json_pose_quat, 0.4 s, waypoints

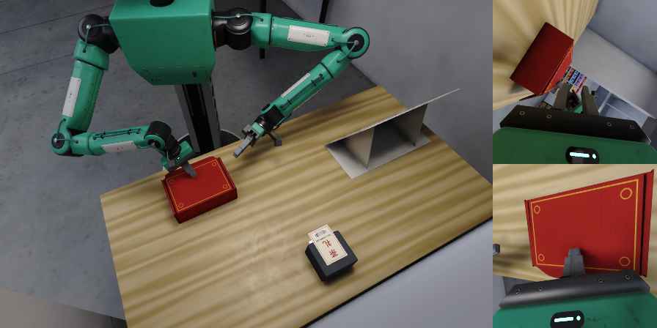R 469 58 879, 15 38 -91, 51 -82 -26, 0. L 416 226 923, 72 -67 -17, 36 15 92, 26. Base. Camera 1037 275 1777, -56 -1 -83, 2 100 -3
{"right": {"position": [0.469, 0.058, 0.879], "rotation": [0.170, -0.947, -0.245, -0.123], "gripper": 0.000}, "left": {"position": [0.416, 0.226, 0.923], "rotation": [0.627, 0.637, 0.424, 0.146], "gripper": 0.026}, "base": [0.000, 0.000, 0.000]}

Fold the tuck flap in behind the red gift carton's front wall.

{"right": {"position": [0.471, 0.058, 0.896], "rotation": [0.166, -0.949, -0.241, -0.121]}, "left": {"position": [0.417, 0.226, 0.922], "gripper": 0.052}}
